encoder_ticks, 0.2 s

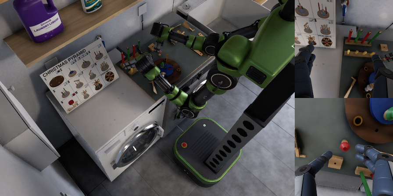R joints -26 39 57 -40 -98 -88, 654 -19 941, 0 0 -100, -34 94 0, 52, tips 0 -35 146, 12 34 147, -12 34 146. L joints 19 7 123 52 -96 76, 589 269 1104, 71 0 -71, 0 -100 0, 126, tips 0 75 145, 12 -74 147, -12 -74 147. Torso joints 699. Base. Camera -115 857 2198, 36 -36 -86, -69 -72 1
1753,2488,2694,1593,934,1041,52,0,-35,146,12,34,147,-12,34,146,2260,2123,3452,2639,951,2917,126,0,75,145,12,-74,147,-12,-74,147,699,0,0,2048

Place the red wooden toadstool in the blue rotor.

1754,2491,2636,1597,977,1075,44,0,-30,146,12,29,147,-12,29,146,2260,2123,3452,2639,951,2917,126,0,75,145,12,-74,147,-12,-74,147,699,0,0,2048
